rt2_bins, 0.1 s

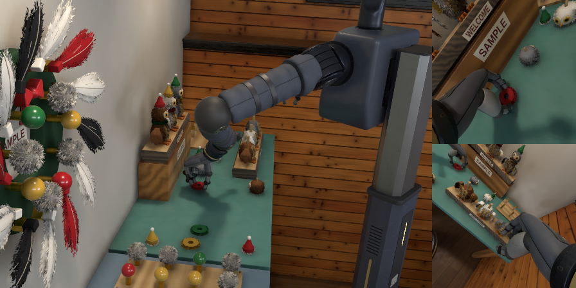R 441 -218 208, 0 0 -100, 71 71 0, 14, tips 14 26 125, 15 68 125, 6 43 74, -10 41 66, -21 39 59. L 432 297 16, 0 0 -100, -99 -13 0, 35, tips 14 -20 124, 23 -69 125, 6 -69 125, -10 -41 57, -21 -41 53. Base. Camera -635 1416 775, 62 -69 -37, -73 -68 5

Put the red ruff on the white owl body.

0 128 128 128 128 128 128 217 128 128 128 128 128 128 128 128 128 128 128 128 128 128 128 130 119 142 128 128 126 202 128 129 128 128 127 129 128 128 128 128 128 128 128 128 128 128 128 128
